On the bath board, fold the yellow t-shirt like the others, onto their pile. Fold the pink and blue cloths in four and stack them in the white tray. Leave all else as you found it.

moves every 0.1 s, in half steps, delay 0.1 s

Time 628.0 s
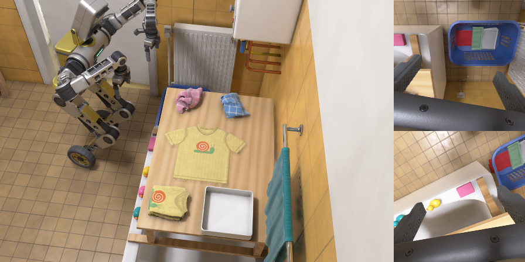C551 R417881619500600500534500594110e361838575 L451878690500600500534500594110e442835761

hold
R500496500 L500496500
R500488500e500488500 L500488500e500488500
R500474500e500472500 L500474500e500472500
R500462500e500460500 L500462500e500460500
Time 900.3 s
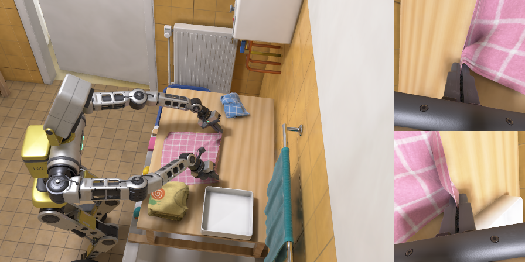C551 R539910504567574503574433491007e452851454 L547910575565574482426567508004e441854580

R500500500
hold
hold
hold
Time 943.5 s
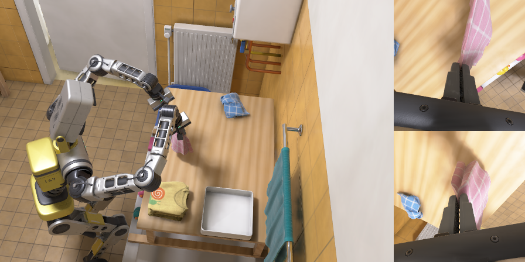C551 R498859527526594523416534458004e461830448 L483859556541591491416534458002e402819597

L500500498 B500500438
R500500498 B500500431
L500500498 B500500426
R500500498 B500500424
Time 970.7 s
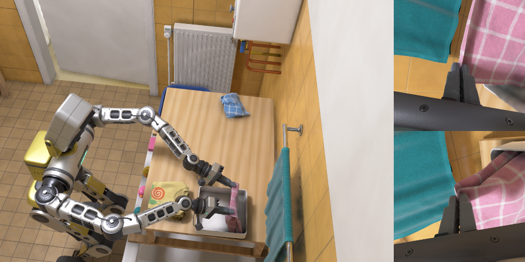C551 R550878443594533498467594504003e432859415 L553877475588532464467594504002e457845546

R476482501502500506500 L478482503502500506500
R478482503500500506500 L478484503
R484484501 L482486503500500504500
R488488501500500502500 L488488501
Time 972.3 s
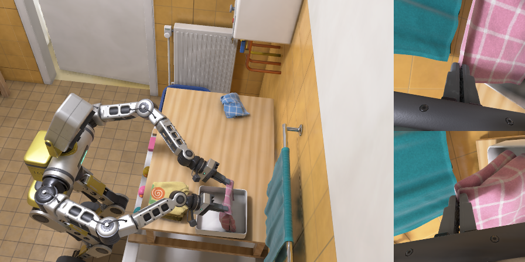C551 R544873444593537498463593504003e429856411 L548873475586536464463593504002e456839550

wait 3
R524496497500500494500 L524496497500500496500
R550494495499500490500 L550494495499500490500
R564496494499500488500 L564496494499500486500
R562492496499500486500 L562494494499498486500
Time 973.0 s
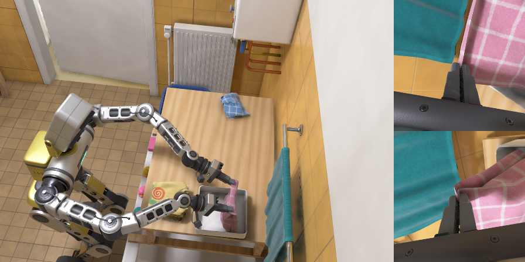C551 R555872442595530498470595504003e433858419 L558872474589529464470595504002e456844543

R554494495499500486500 L554494493499498488500
R514524499500500500500 L514524499500500500500
R466556504501502518500e486502461 L466556504501500516500
R438572504502502526500 L438570506502500526500
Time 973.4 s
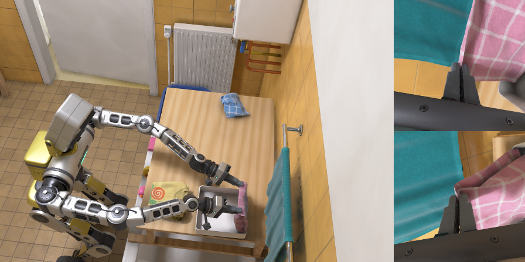C551 R554879443594535498466594504003e435860423 L558879474587533465466594504002e457849540

R426588506504500536500 L424588505504500538500
R417608507505500548500 L417610509505500548500
R433586508504500540500 L436584506504500538500
R468540504 L470538502503500518500
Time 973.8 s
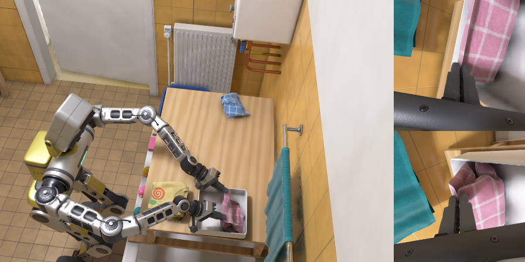C551 R541896444582557499443582507003e431862413 L544896476576555466443582506002e457847548

L492508502
hold
hold
hold
hold
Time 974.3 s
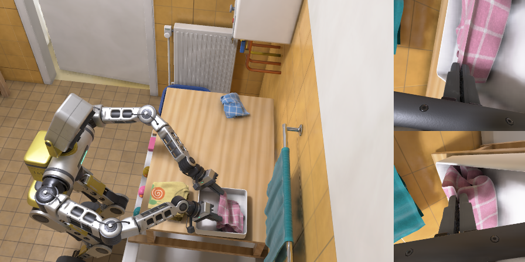C551 R540897444581558499442581507003e431862413 L543897476575557466442581507002e457847548

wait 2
R494506502500498506500 L496504500500500506500
R488510503501498512500 L490510501499500512500
R482516503503500518500 L482516501501500516500
R476520503503500522500 L476520503503502522500
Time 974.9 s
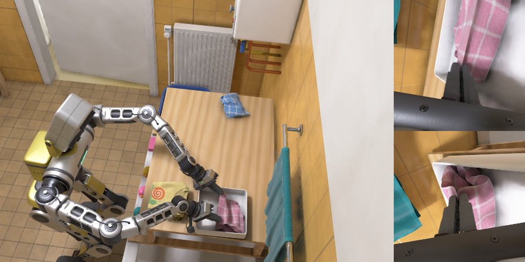C551 R538899444578563500437577507003e431861413 L542899476572561466437577507002e458847548

R474522502503498524500 L472522500503502524500
R472520502503498524500 L472522502501500524500
R472520502503500524500 L472522502501500524500
R474520502501500524500 L474520502503500524500
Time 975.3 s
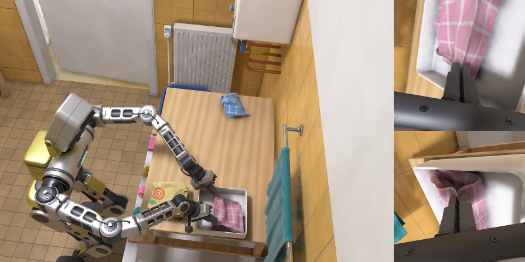C551 R532903445565576502425565508003e431861414 L536903477560573467425565508002e458849549

R474520502501500524500 L474518502503500524500
R472518502503500524500 L472518502503500524500
R472516502503500524500 L472518502503500524500
R474516502503500524500 L474518502503500524500
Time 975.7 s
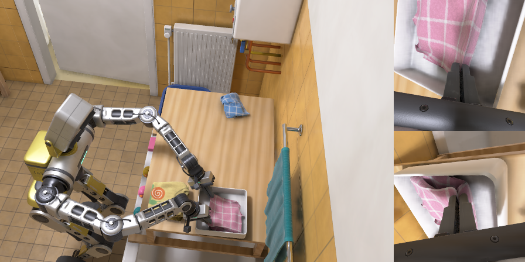C551 R527907446551586503414551509003e432861416 L530907477546583469414551509002e458851548

R480514503503500520500 L480512501503500520500
R484510503501500514500 L486508501501500514500
R492506502500500508500 L492504502
R498502500 L496502502500500502500
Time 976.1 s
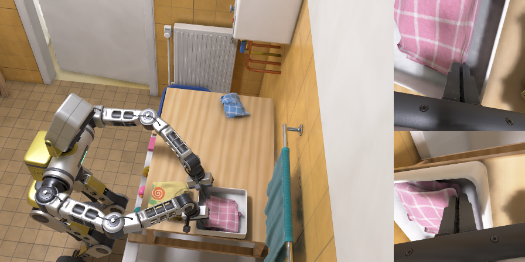C551 R522910446540592505408539510003e433861419 L526910477534589470408539510002e458852547

R500500500
hold
L502500500
R500496500 L502498500
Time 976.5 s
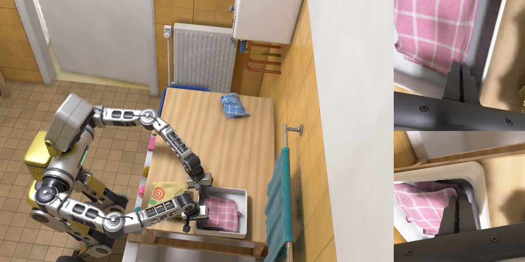C551 R522910446539592505408538510003e433861419 L526910478534589470408539510002e458852547

R502482498500500498500 L502484500
R502464498 L502464500500500498500
R502442498500502496500 L502442500500500496500
R502424500500502496500 L504424500500500496500
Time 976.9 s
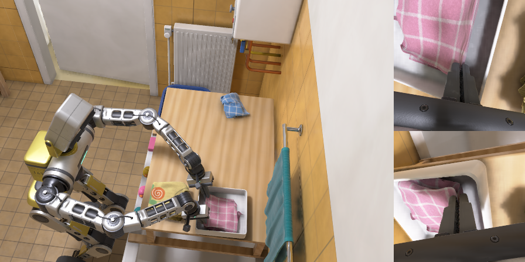C551 R523905446540592505409539510003e433857418 L526905478535589470409540510002e458849547

R502418500500500496500 L502418500500500496500
R500418500500500496500 L500418500500500496500
R496418500 L496418500
R494416502 L492416500
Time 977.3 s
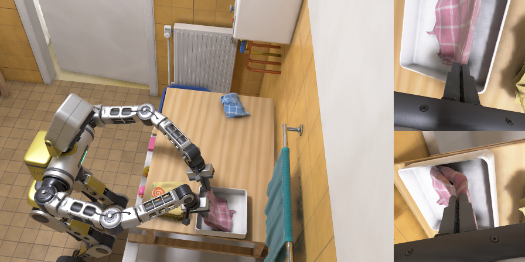C551 R523887446543590504410542511003e432849419 L527887478538588470410542510002e456841546

R488416501 L488416501
R484420501 L484420501
R478424501500500502500 L478424503
R472430502 L472430502500500504500
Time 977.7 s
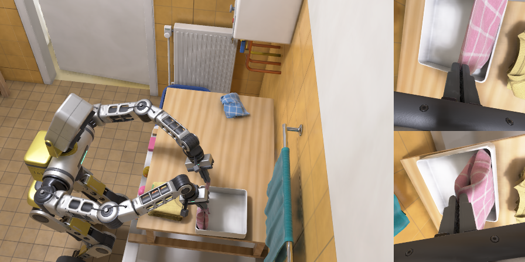C551 R520870446543590504410542511003e431841421 L524870478538588470410542510002e453833546

R458434505500500504500 L460434506500500506500
R448440505500500506500 L450440505502500506500
R452452503500500506500e481468483 L452452505502500504500
R462468504 L462468504500500504500
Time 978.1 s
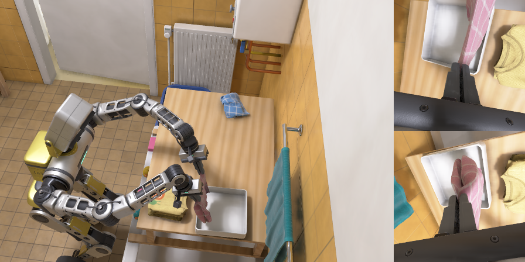C551 R511856447540591504409540511003e427833418 L515856479535589470409539511002e450826549

R480486503502500504500 L480486503
hold
R500500500
L500500500
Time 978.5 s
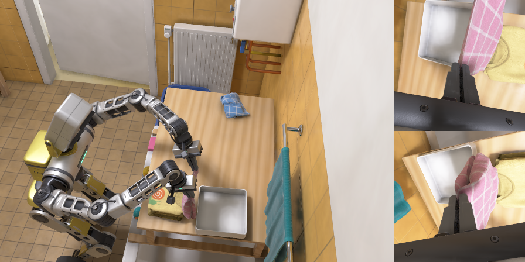C551 R507853448538592505408537511003e426832417 L511853480533589470408538510002e450825550

hold
hold
hold
hold
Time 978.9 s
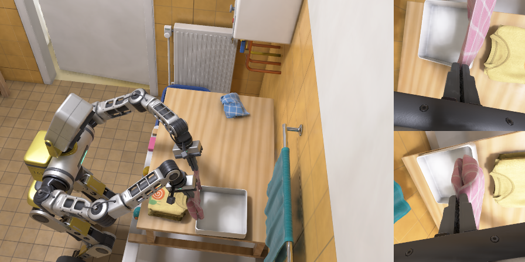C551 R507853448538592505408537511003e426832417 L511853480533589470408538510002e450825550

B500500507
B500500520
R502500502 B500500535
R502500504 L502500504 B500500549
